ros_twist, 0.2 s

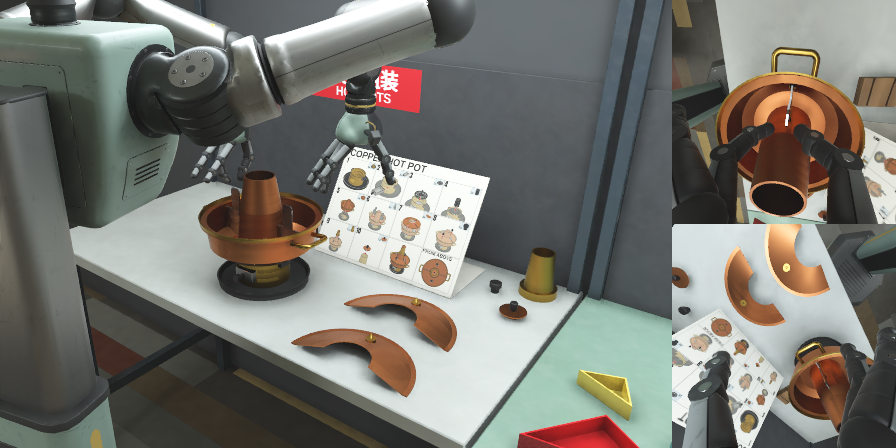R 461 -327 324, 1 1 -100, -69 73 0, 126, tips 0 -74 146, 23 100 132, 0 73 147, -23 97 134. L 569 32 254, -11 3 -99, 95 -29 -11, 21, tips 0 20 145, 23 -102 129, 0 -19 146, -23 -103 129. Base. Camera -651 -721 748, 85 34 -40, 37 -93 1

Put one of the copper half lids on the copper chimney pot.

right_twist: {linear: {x: 0.000, y: -0.002, z: -0.005}, angular: {x: 0.01, y: 0.00, z: -0.04}}
right_gripper: {position: 0.126}
right_thumb: {thumb_x: 0.000, thumb_y: 0.006, thumb_z: -0.003}
right_index: {index_x: 0.000, index_y: 0.000, index_z: 0.000}
right_middle: {middle_x: 0.000, middle_y: -0.009, middle_z: 0.001}
right_ring: {ring_x: 0.000, ring_y: 0.000, ring_z: 0.000}
left_twist: {linear: {x: -0.003, y: 0.007, z: 0.001}, angular: {x: 0.00, y: 0.00, z: 0.00}}
left_gripper: {position: 0.022}
left_thumb: {thumb_x: 0.000, thumb_y: 0.000, thumb_z: 0.000}
left_index: {index_x: 0.000, index_y: 0.000, index_z: 0.000}
left_middle: {middle_x: 0.000, middle_y: 0.000, middle_z: 0.000}
left_ring: {ring_x: 0.000, ring_y: 0.000, ring_z: 0.000}
cmd_vel: {linear: {x: 0.000, y: 0.000}, angular: {z: 0.00}}
